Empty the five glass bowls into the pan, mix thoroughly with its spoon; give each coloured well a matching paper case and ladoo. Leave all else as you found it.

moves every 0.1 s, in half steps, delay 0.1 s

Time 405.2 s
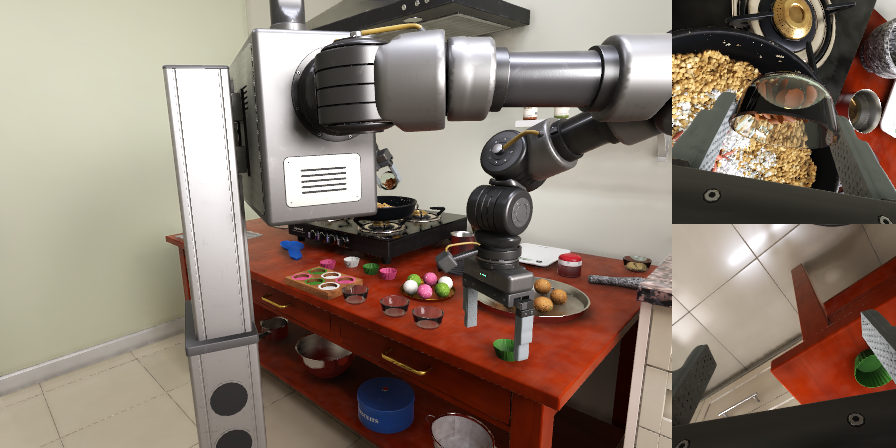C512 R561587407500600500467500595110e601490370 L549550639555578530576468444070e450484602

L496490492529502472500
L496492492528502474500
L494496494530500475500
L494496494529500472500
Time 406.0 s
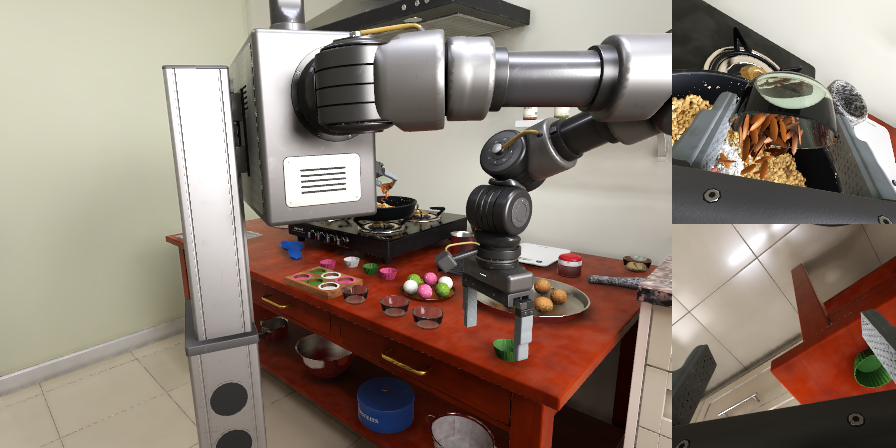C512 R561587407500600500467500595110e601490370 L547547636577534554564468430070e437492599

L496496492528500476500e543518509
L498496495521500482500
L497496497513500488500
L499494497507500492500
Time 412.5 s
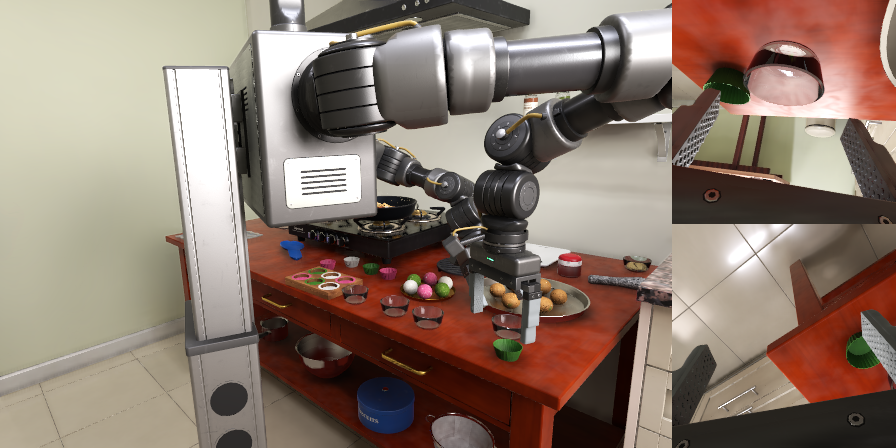C512 R565580410500600500467500595110e601481370 L587590466521576439595499532092e538521558

L500402500e516434516
L501426498
L498454499
L497478501
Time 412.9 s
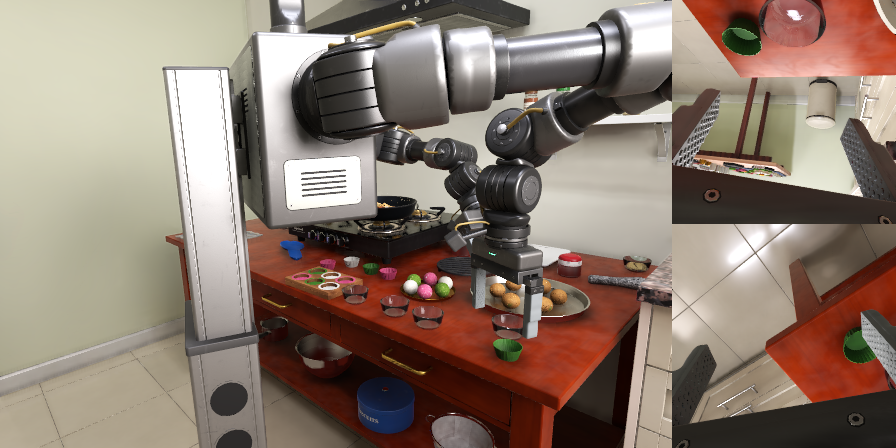C512 R565579410500600500467500595110e601480370 L587572466521577439595499532092e540511561

R500500500 L500492500
hold
hold
hold
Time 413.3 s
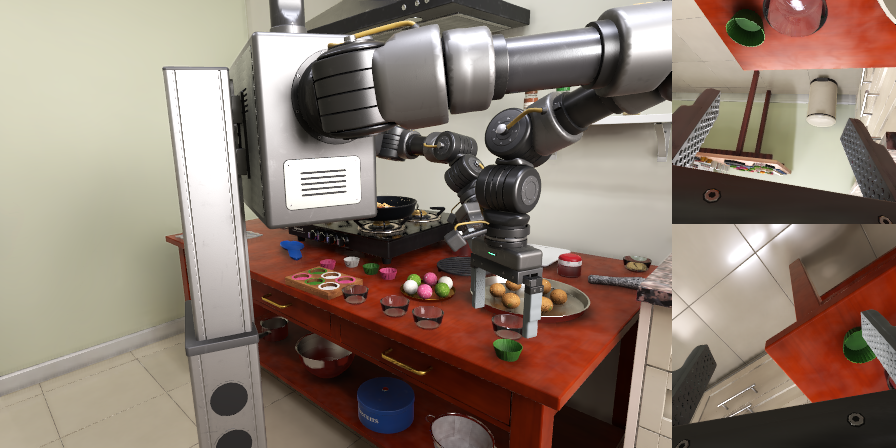C512 R565579410500600500467500595110e601480370 L587570466521577439595499531092e540510561

B504500501
B516500503
B531500507
B544500510
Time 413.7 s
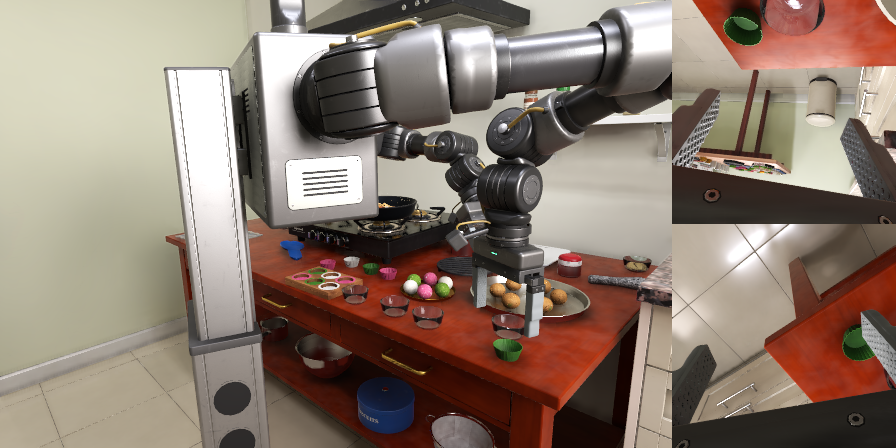C512 R568579412501600501467500594110e608480374 L590569468521577439595499532092e546510564

B551501511
B552501511
B547500509
B533500506
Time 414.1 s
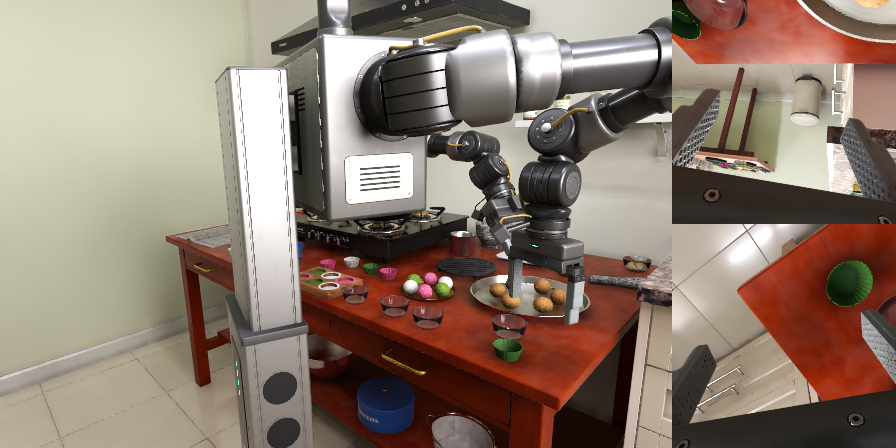C512 R592579423500600500464500593110e630480386 L612571480523576440594500535092e562510573

B517500505
B504500505
B499500508
B499500516
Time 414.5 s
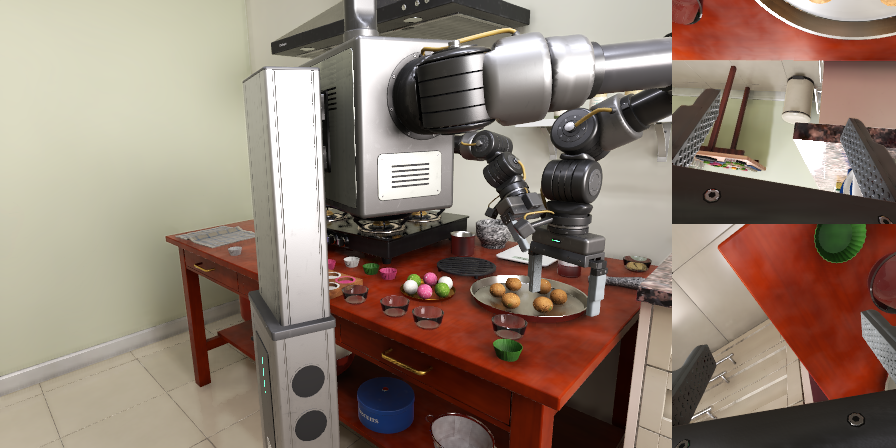C512 R598579427500600500462500593110e635480390 L617570484524577440593500536092e564510576

B500500524
R505502504 L504504506 B501500533
L502502505500498500500 B500500540
B500500547
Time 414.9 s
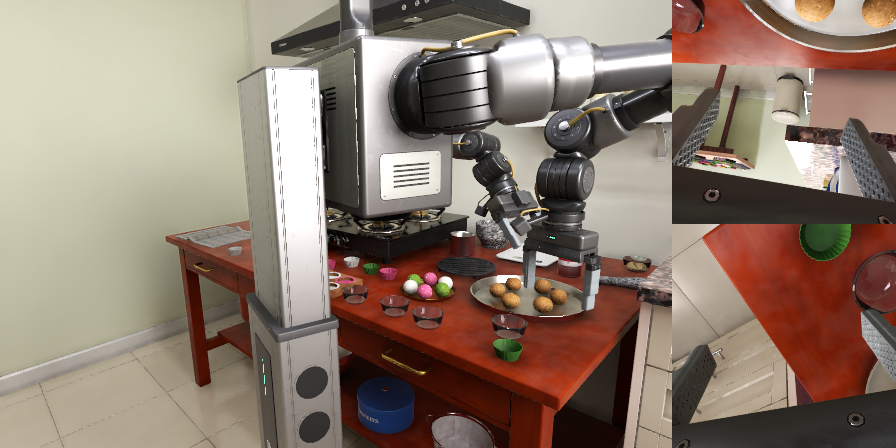C512 R600579437500600500453500588110e641480403 L613571496530577443589500546092e552510582

L494496499500500500500 B500500552
R497498501 B500500558
B500500564
L500502503 B500500569
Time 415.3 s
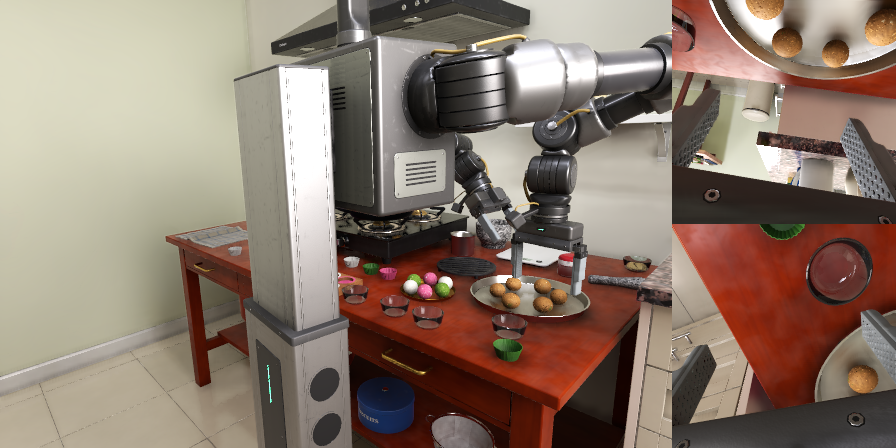C512 R601579452500600500441500580110e647480428 L605570512538577448581500559092e529510589

B500500574
R499498501 B500500576
B500500580
B500500581
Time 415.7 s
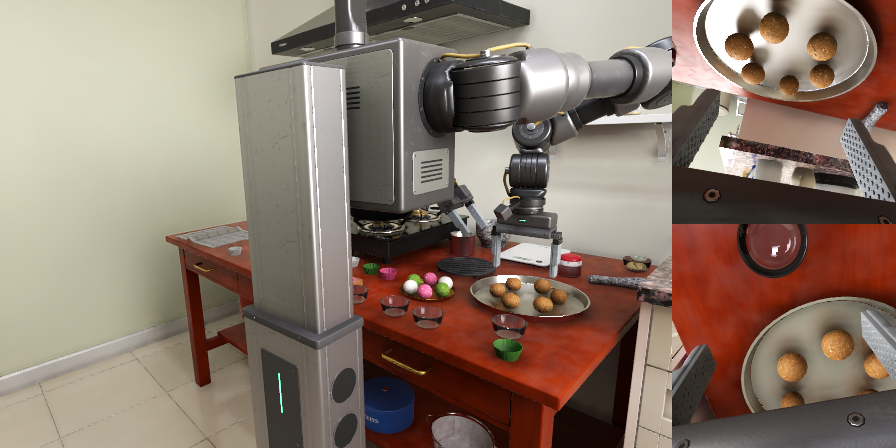C512 R599579475500600500424500565110e649480463 L588570535549577458565500576092e496510592

B500500582
B500500583
R497500499500498500500 B500500581
B500500579
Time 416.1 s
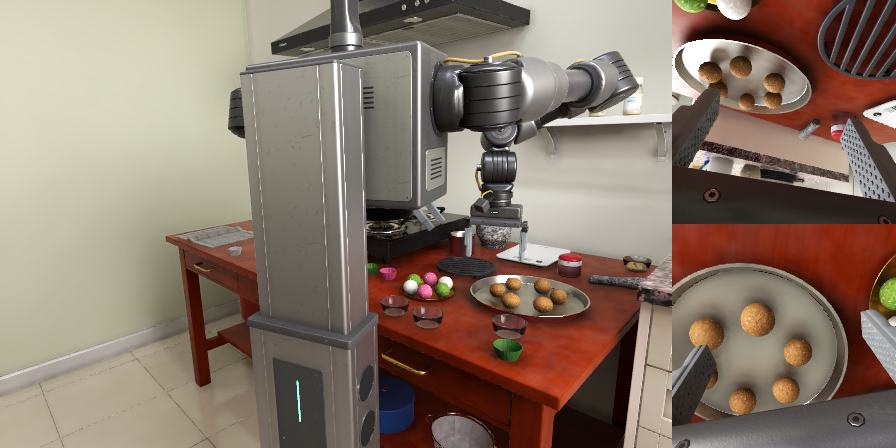C512 R590579499500600500410500544110e642480500 L565570554558577472544500590092e461510587

R499500498500500500500 B500500577
B500500575
B500500571
B500500566
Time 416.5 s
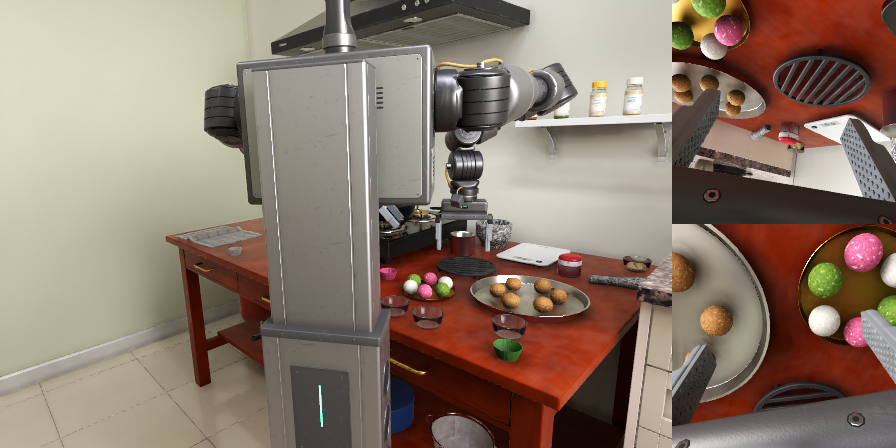C512 R576579519500600500402500521110e627480532 L540570567563577486522500598092e432510574

B500500561
B500500556
B500500550
B500500542
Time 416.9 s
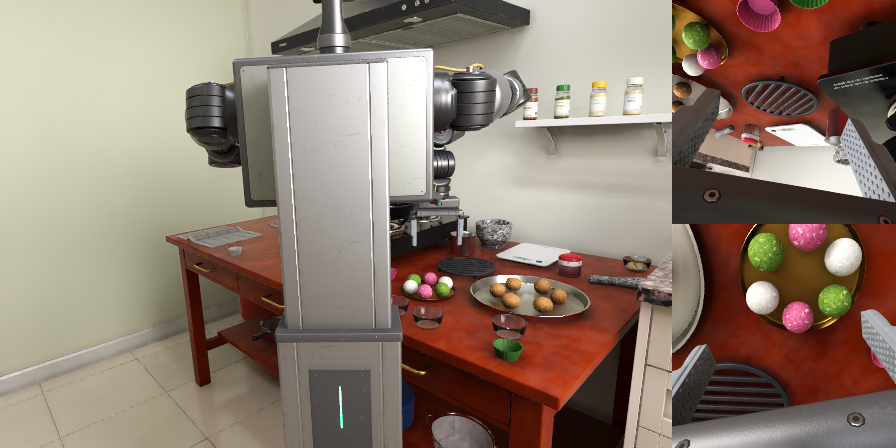C512 R563579532500600500400500503110e611480552 L518570572564577498504500600092e412510560

R502500500 L502500500 B500500535
B500500528
B500500520
R502500498 B500500512
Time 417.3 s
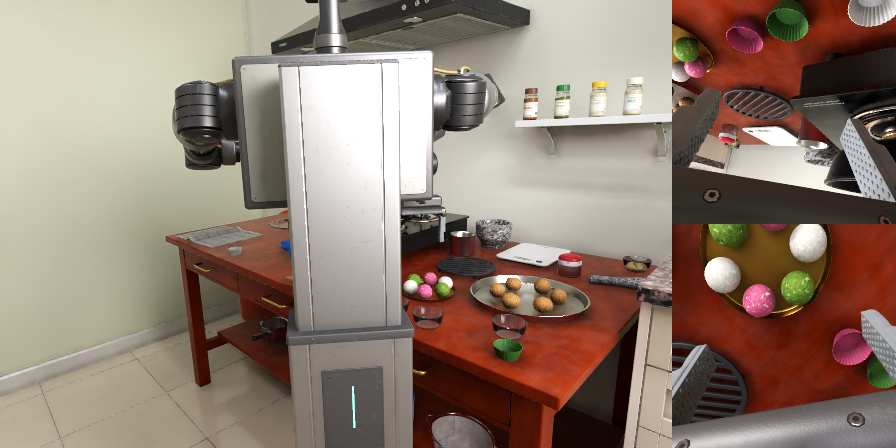C512 R555579538500600500400500493110e602480562 L506570573564577504494500600092e402510552

L502498498
hold
L502500500
hold
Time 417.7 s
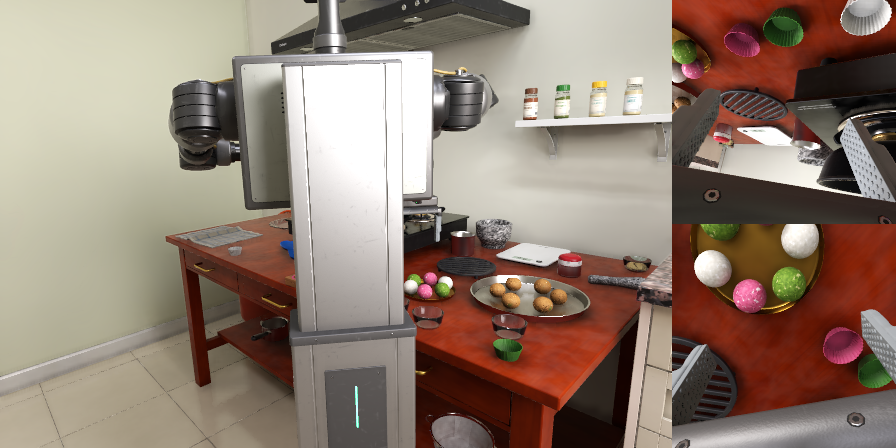C512 R554579538500600500400500491110e601481563 L505570573564577505493500600092e402510551

L500500500
hold
hold
R502500504500504502482
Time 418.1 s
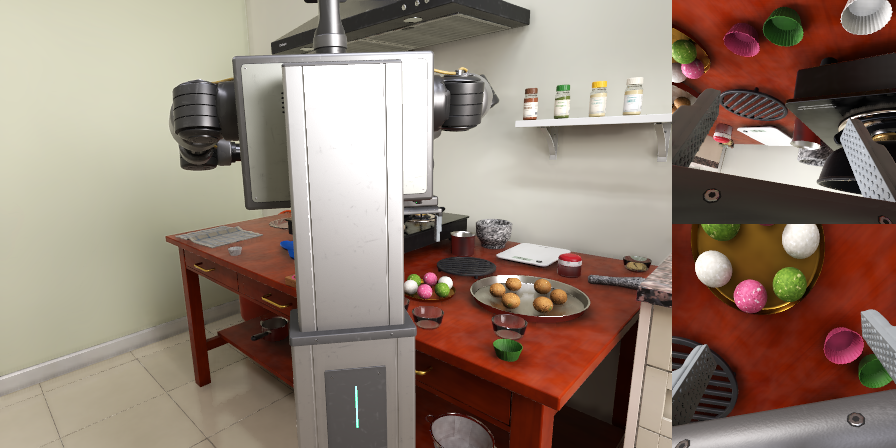C512 R554579538500600500400500491110e601481563 L505570573564577505493500600092e402510551

R505498508498512504500
R509498515497522508500
R512498521495530510500
R516498525495534512500
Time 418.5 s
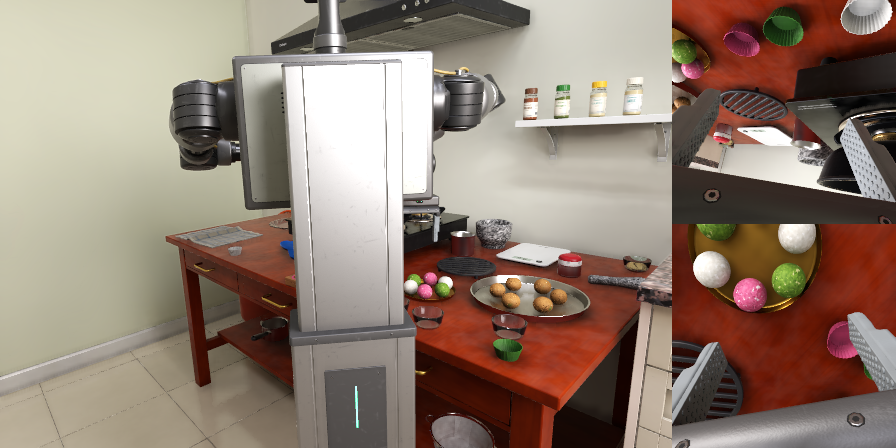C512 R555579540496600499400496502092e610481558 L505570573564577505493500600092e402510551

R515496529495536514500
R513496529495538514500
R513496529493538513500
R513496529493538513500
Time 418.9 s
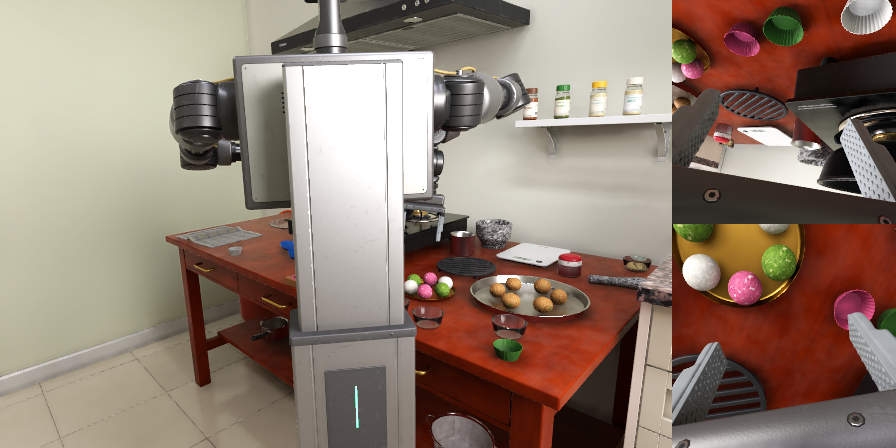C512 R558578546486599497405488529092e624482549 L505570573564577505493500600092e402510551

R513496529495536512500e546502462
R515496529495536512500e539502463
R515496529495538514500e538504461
R514498527495538514500
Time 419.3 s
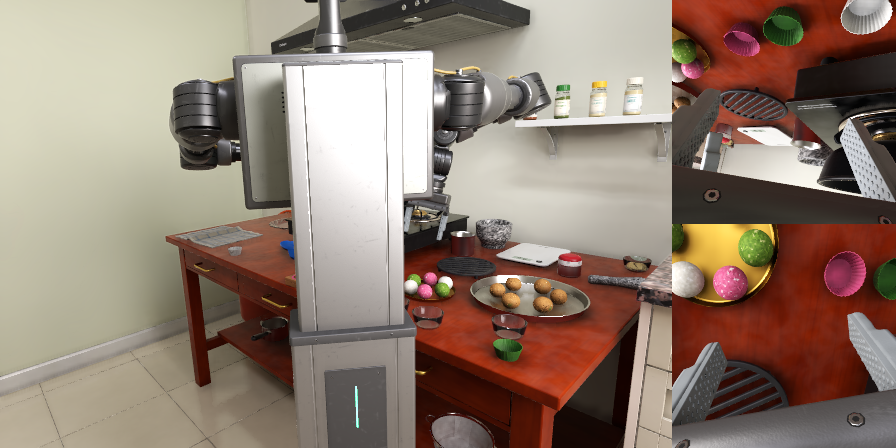C512 R562578553476597497418481554092e632483541 L505570573564577505493500600092e402510551

R515498529495536512500
R515496529495536512500
R515494531495538514500
R515496531495538514500
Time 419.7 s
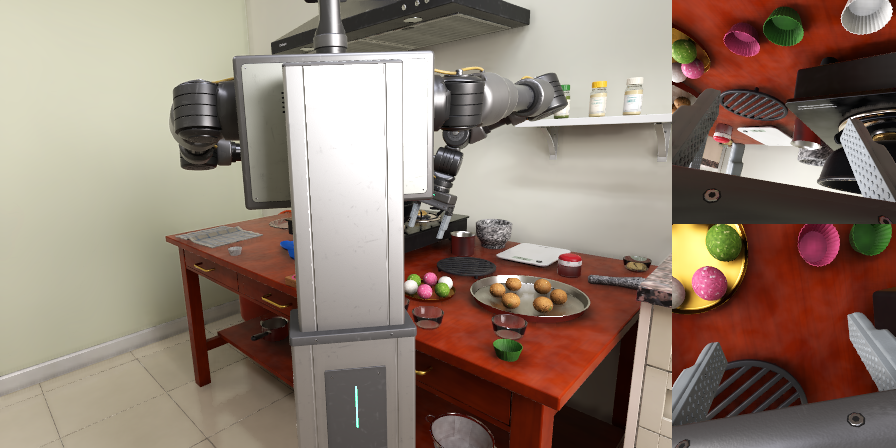C512 R565577559467594501438477575092e639485534 L505570573564577505493500600092e402510551

R517496532495536514500
R523496530495536512500
R532496529497538512500
R540496528499538512500
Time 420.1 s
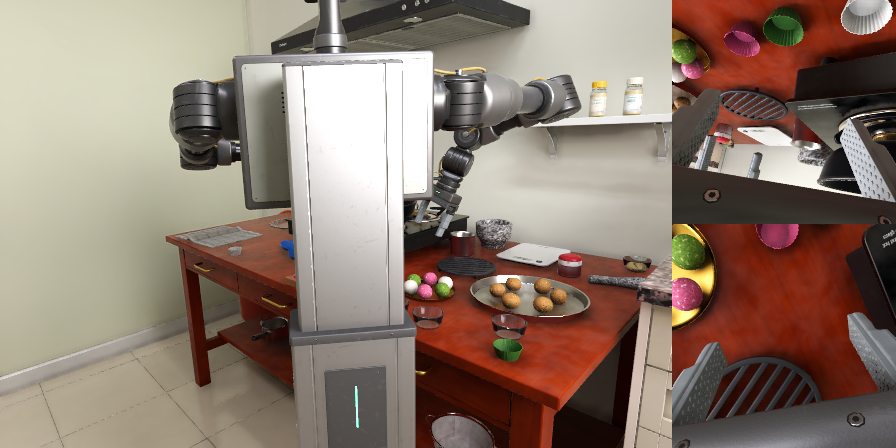C512 R569576566460591508462476589092e644487526 L505570573564577505493500600092e402510551

R550494527499538512500
R562494528501538510500
R572496526503538510500
R580494525503538510500
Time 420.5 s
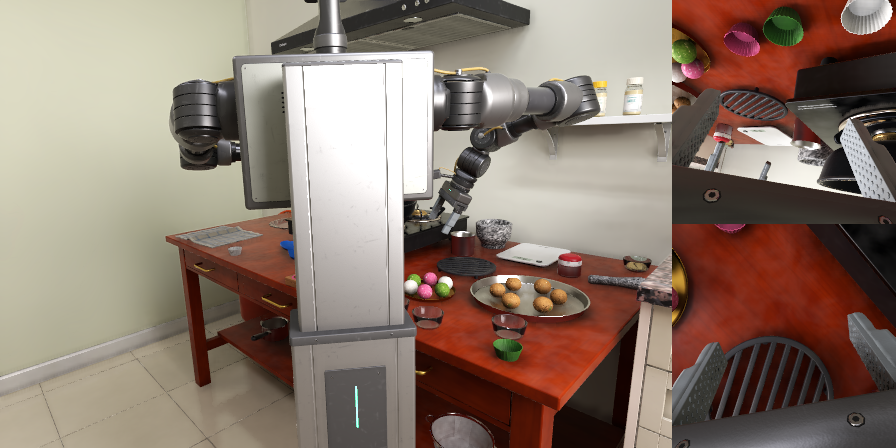C512 R581575572456588520491474596092e650489514 L505570573564577505493500600092e402510551

R586494524503538508500
R588494524505536508500
R584496522505534507500
R563496516503526506500
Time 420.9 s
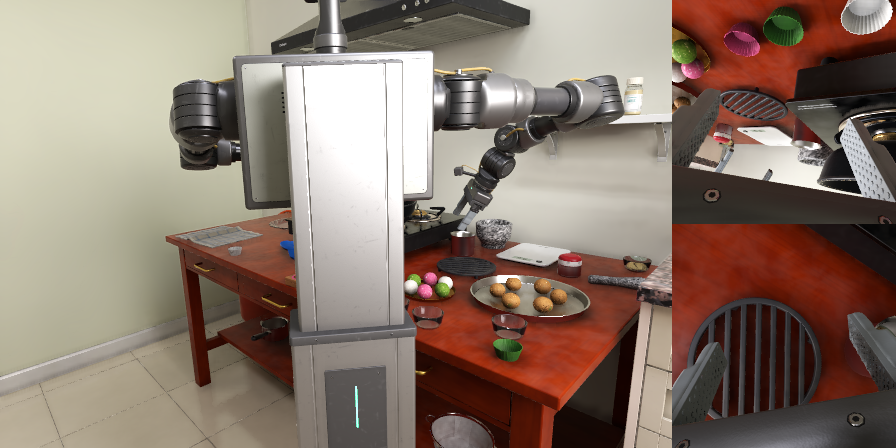C512 R599574576457584534518472594092e655490501 L505570573564577505493500600092e402510551

R541496512502518504500
R517498508
hold
hold
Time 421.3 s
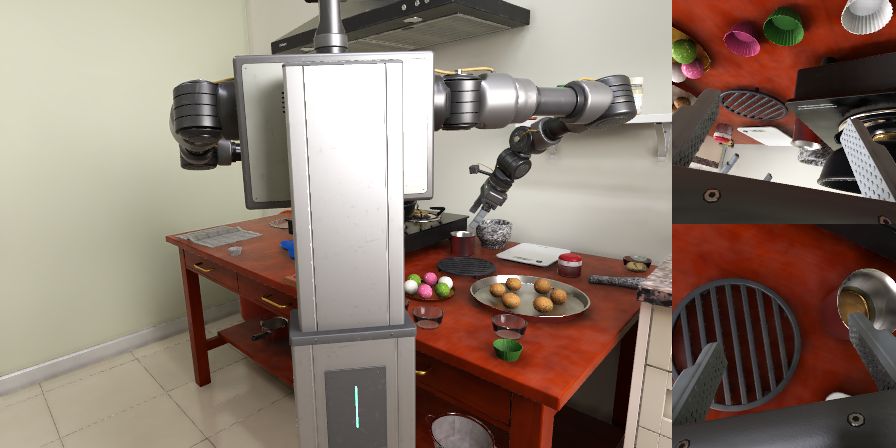C512 R606573579459582539529471591092e655491498 L505570573564577505493500600092e402510551

R500500498
hold
hold
R510498503502506500500
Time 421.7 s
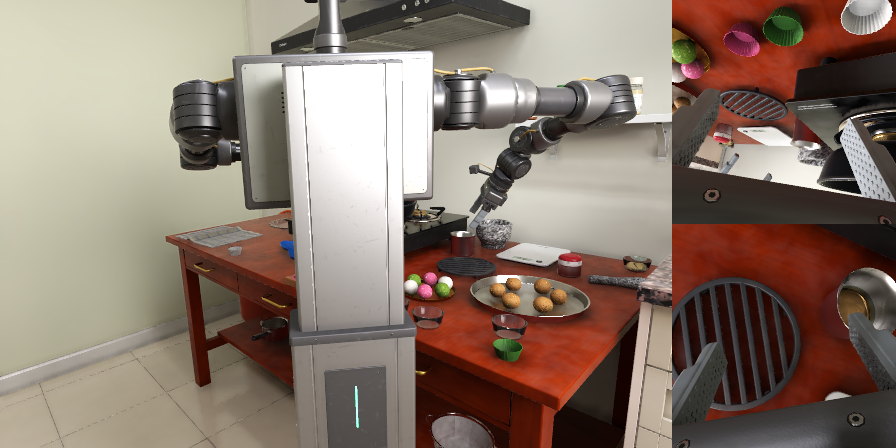C512 R606573579459583539529471591092e656491498 L505570573564577505493500600092e402510551

R525498508502514502500
R553498513502524504500
R575496519503532508500
R588494522505536508500
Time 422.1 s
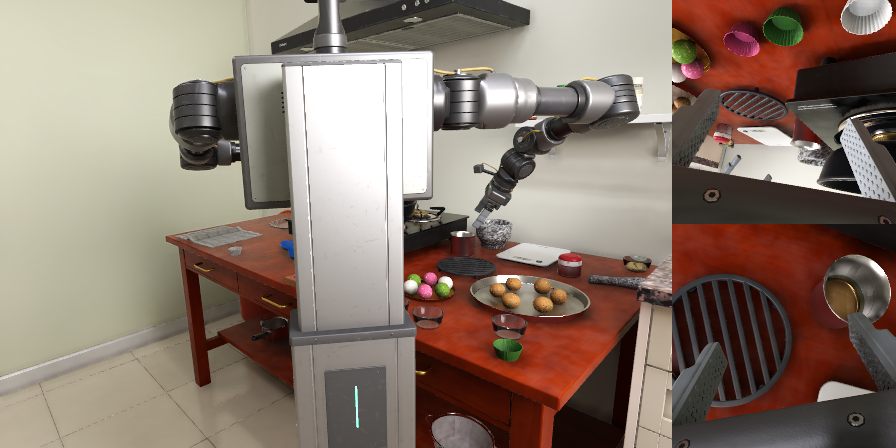C512 R614573581463581545541471587092e657491494 L505570573564577505493500600092e402510551

R594492522505538508500
R594492522505538508500
R594494522505538508500
R594494522505538508500
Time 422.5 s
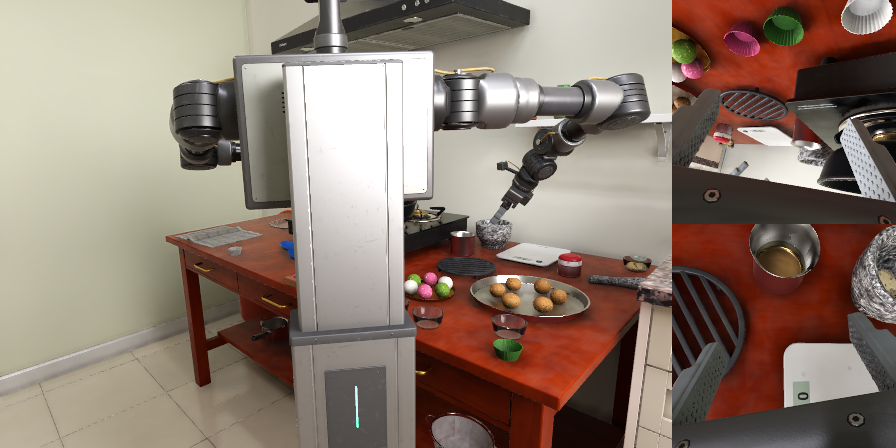C512 R634572585471577557565472571092e657491489 L505570573564577505493500600092e402510551

R596494523505540508500
R596494523505540508500
R595494520505538508500
R593496516503538506500
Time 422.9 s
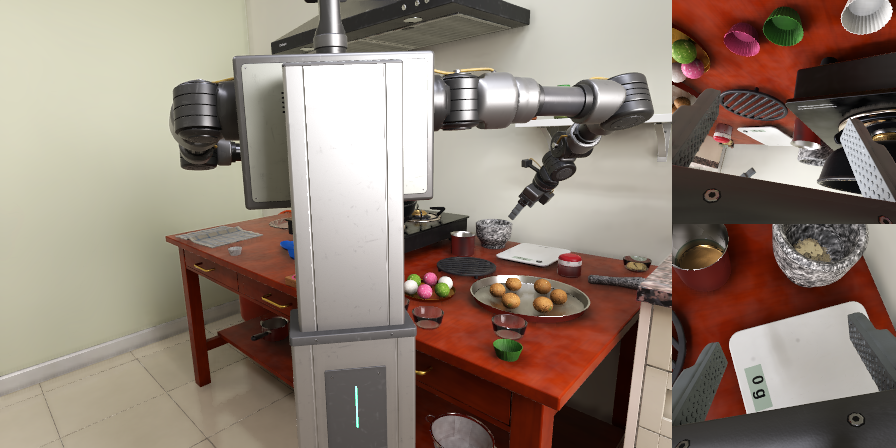C512 R654571590484574566584475549092e657491488 L505570573564577505493500600092e402510551

R589498510503538506500
R584504499505540508500
R579508489505540508500
R574514476503540506500
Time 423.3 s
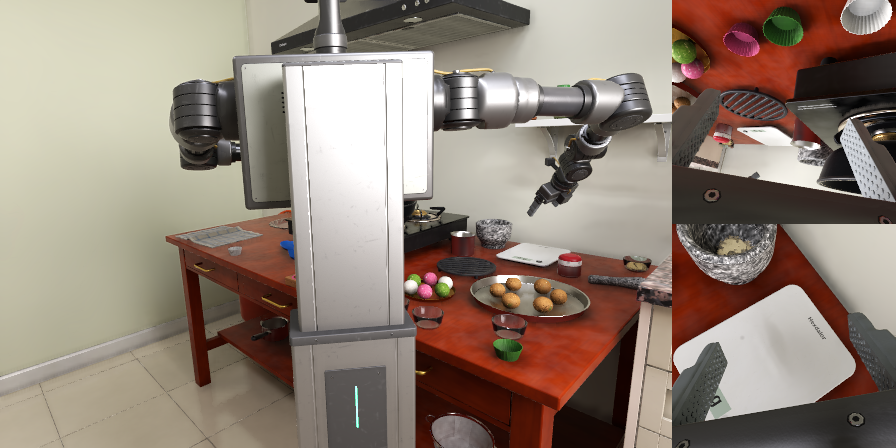C512 R673571591499571570595479523092e657491489 L505570573564577505493500600092e402510551

R569518468503540506500
R562524457503540506500
R557526451505540507500e500506478
R555528447503538506500e500506478
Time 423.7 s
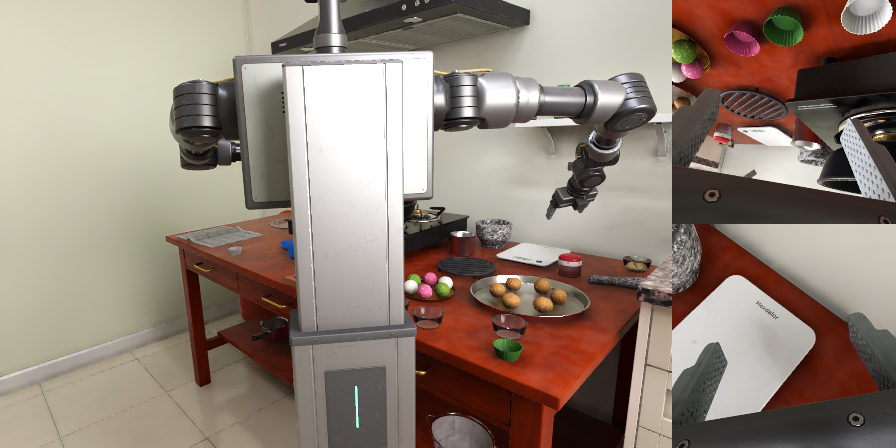C512 R687575584516570570599484494092e658492485 L505570573564577505493500600092e402510551

R555528445503540506500
R553530442503540506500
R553532440503540506500
R553530442503538506500
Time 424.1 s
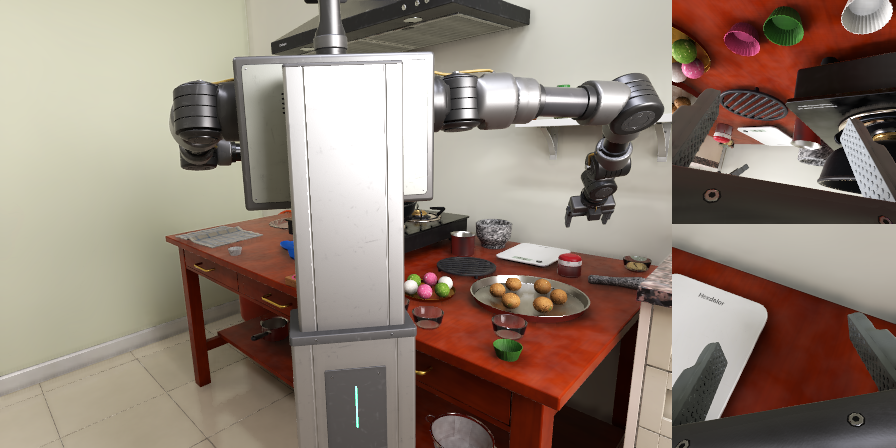C512 R698582572532569565593490466092e658492483 L505570573564577505493500600092e402510551

R553528444503538506500
R551530442503538506500
R551530440503540506500
R551530442503538506500
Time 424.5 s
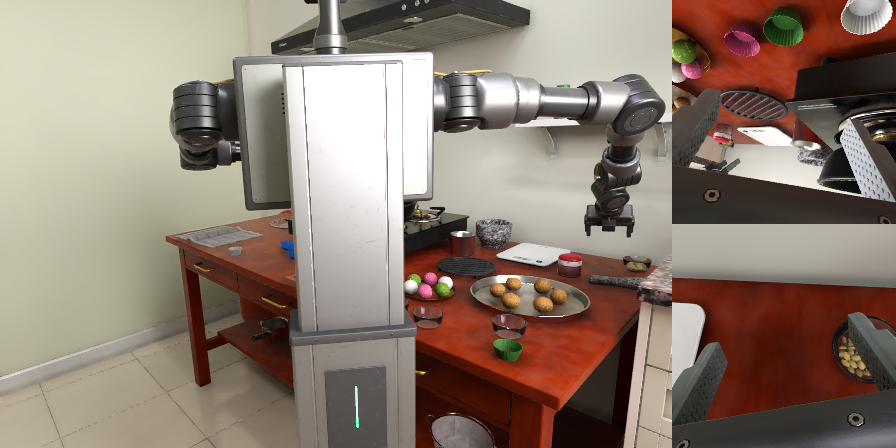C512 R710588560546569556580495441092e658493484 L505570573564577505493500600092e402510551

R547526448501534506500
R534520461501526506500
R520514474502518504500
R509506489
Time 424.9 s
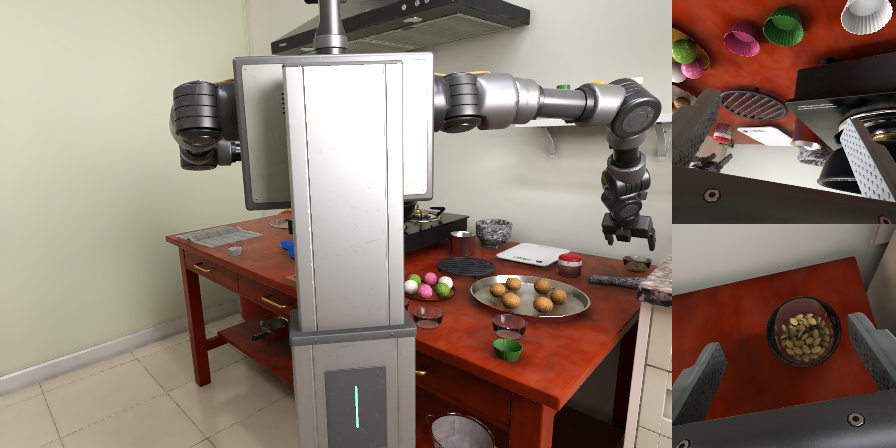C512 R718593550554570546565500424092e657494486 L505570573564577505493500600092e402510551

R502500496
hold
hold
hold
R504510500
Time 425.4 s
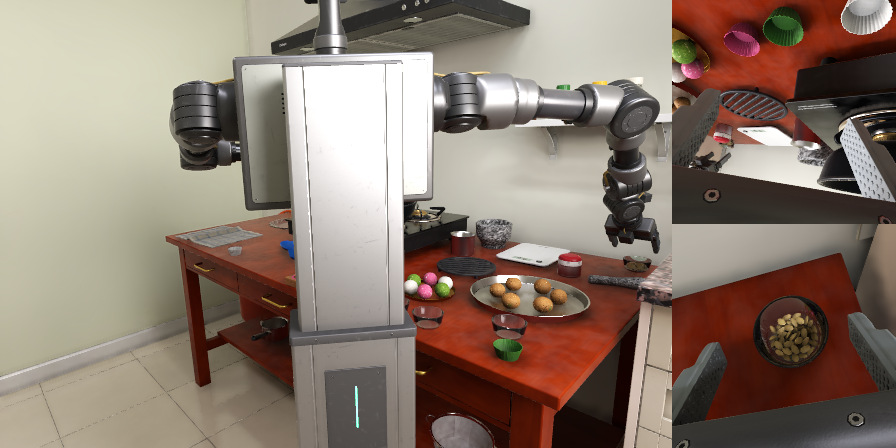C512 R719593549555570545564500423092e657494487 L505570573564577505493500600092e402510551

R508524503
R513538507498502500500
R517546514
R521544516e484552547
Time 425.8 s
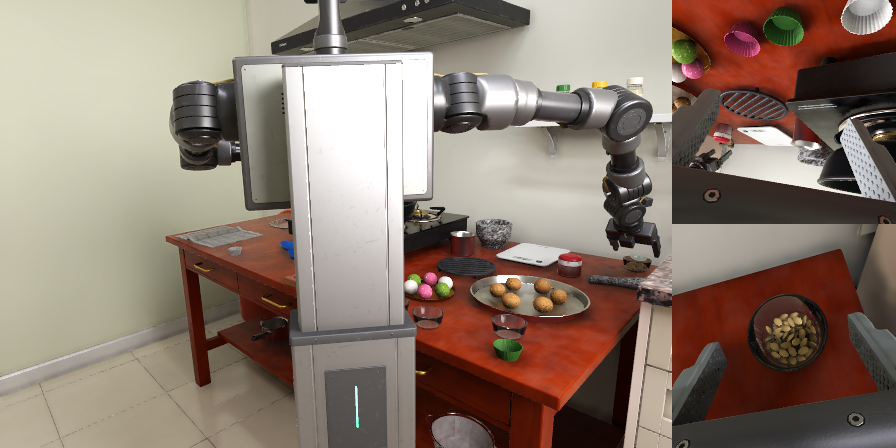C512 R721599550555571544563500422092e655500496 L505570573564577505493500600092e402510551

R521538516
R517530510
R511520511
R505510507
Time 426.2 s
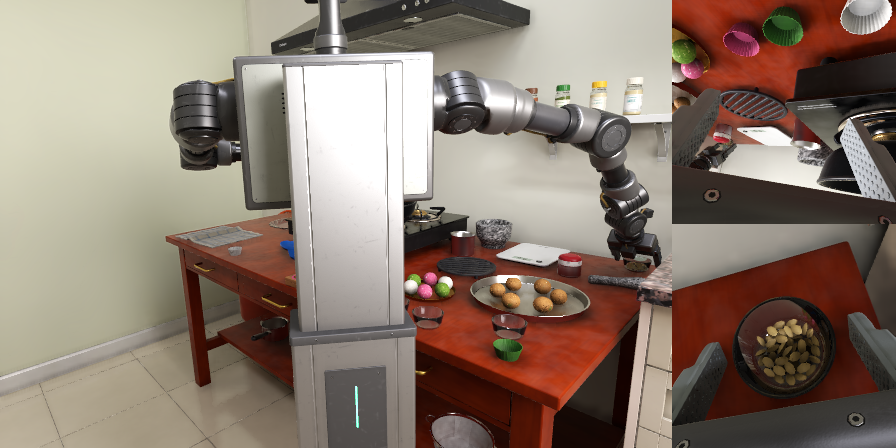C512 R725607553555571544563500422092e652510502 L505570573564577505493500600092e402510551

hold
hold
R500498498500500500473
hold
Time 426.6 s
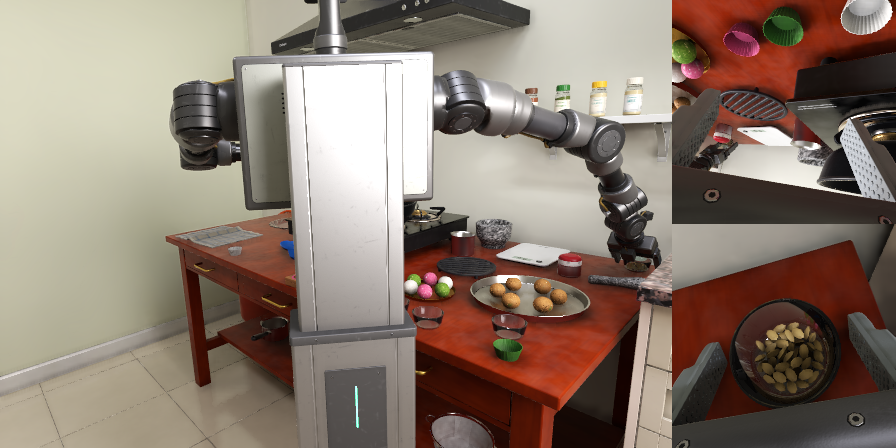C512 R726608554555571544563500422092e652510503 L505570573564577505493500600092e402510551

hold
R500500500
hold
hold
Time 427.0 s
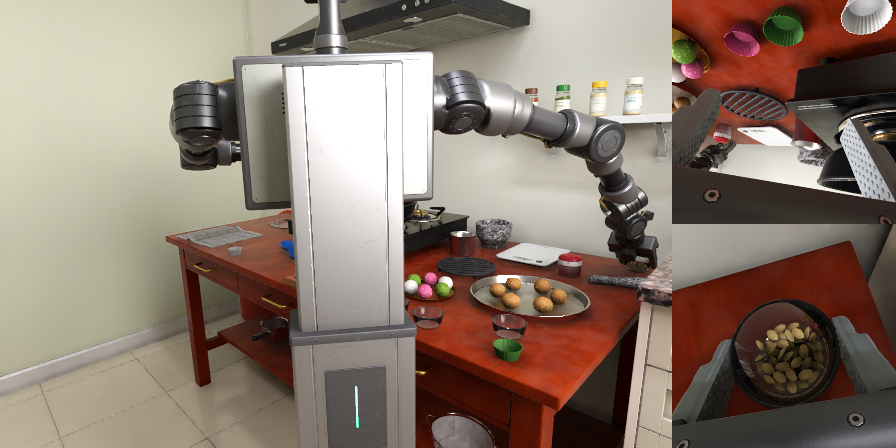C512 R726608554555571544563500422070e652510503 L505570573564577505493500600092e402510551

R500498500
R500490500500500500495
R500476500
R500456500e517460467
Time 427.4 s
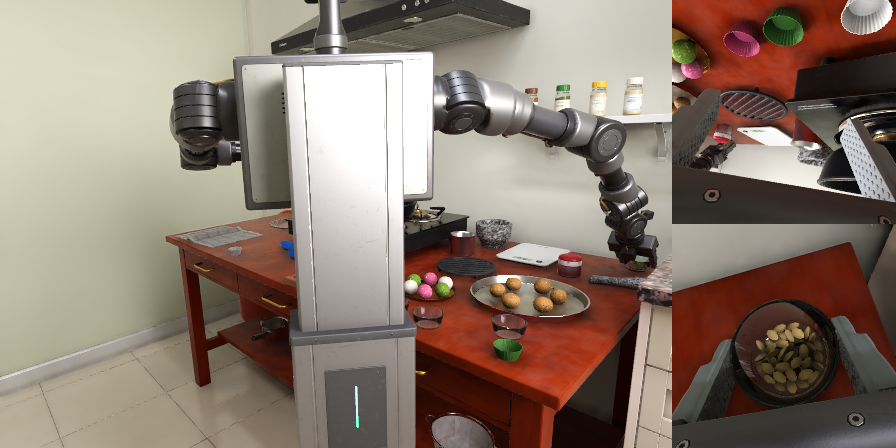C512 R726606554555571544563500422069e653508502 L505570573564577505493500600092e402510551

R498442500
R498446498500498500500
R498464500
R500484500
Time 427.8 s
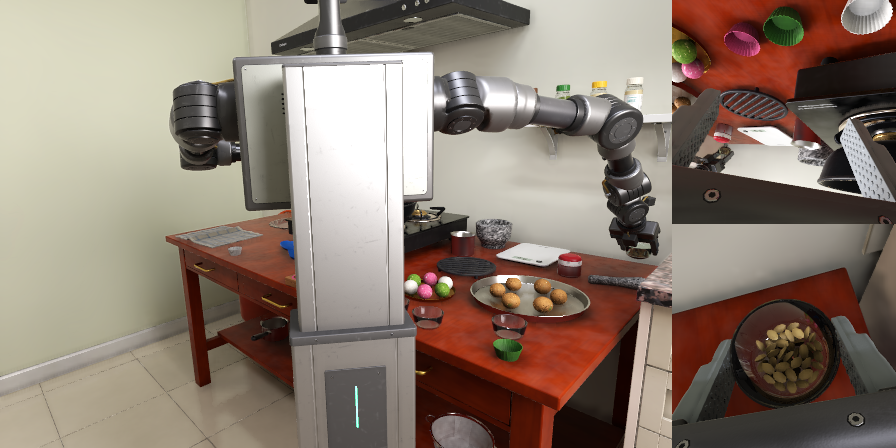C512 R726596554555571545563500423069e656500494 L505570573564577505493500600092e402510551

hold
hold
hold
hold
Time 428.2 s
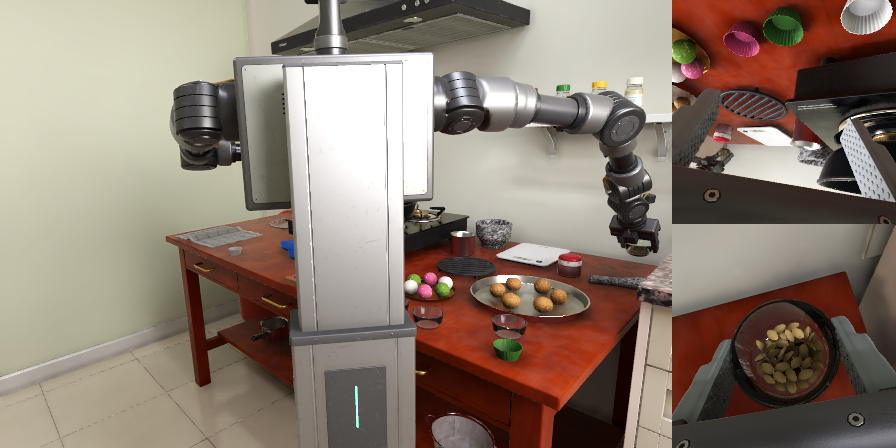C512 R726595554554571545564500423069e656499494 L505570573564577505493500600092e402510551

hold
R488492505500504502500
R471482511497506506500
R446468519497512512500
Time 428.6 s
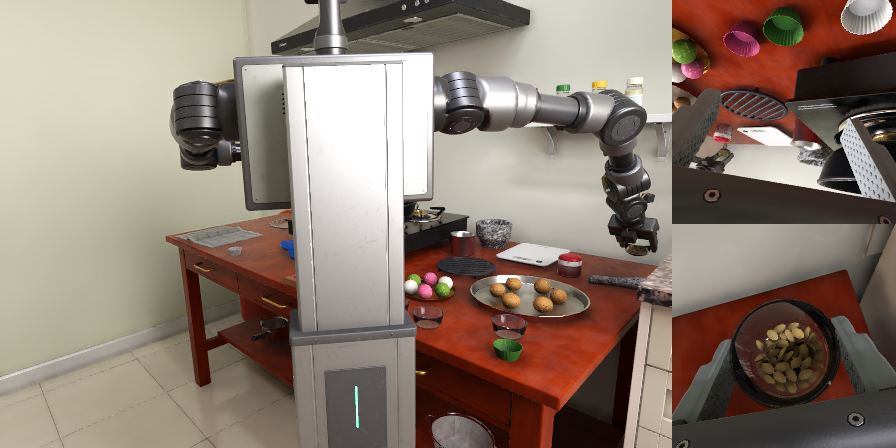C512 R723594555554572543562500421069e656497492 L505570573564577505493500600092e402510551

R423456527495516516500
R409446532492518519500
R407444534492518521500
R404444536492518521500
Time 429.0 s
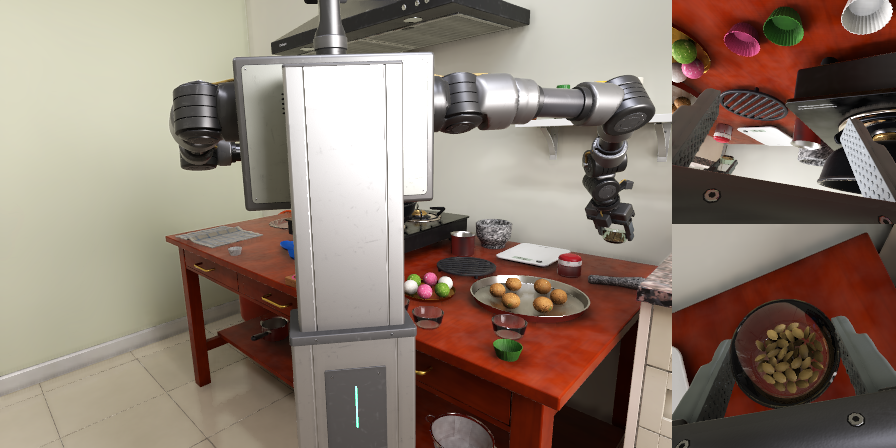C512 R706583561549581533551504414070e657492488 L505570573564577505493500600092e402510551

R406446536492518519500
R409446534492518519500
R415450531494518520500
R432462524495514516500
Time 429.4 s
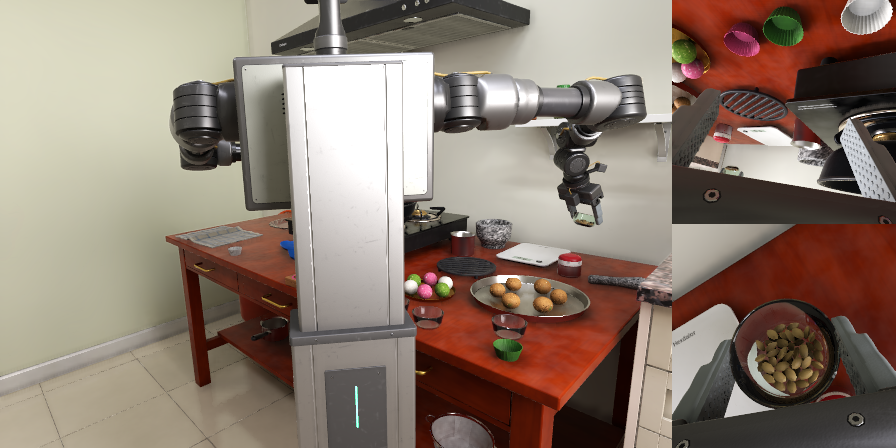C512 R687572568541588524539507408070e657491494 L505570573564577505493500600092e402510551

R457476514495510510500
R479490508
hold
hold
